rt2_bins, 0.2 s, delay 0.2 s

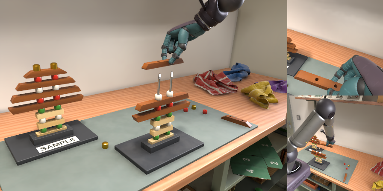R 537 4 256, 2 42 -91, 100 -4 1, 5, tips 15 33 124, 16 62 125, 6 45 63, -10 43 56, -22 42 51. Base. Camera 29 537 394, 71 -62 -33, -64 -77 4

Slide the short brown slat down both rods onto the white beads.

0 113 140 124 128 127 129 255 128 128 128 128 128 128 128 128 128 128 128 128 128 128 128 128 128 128
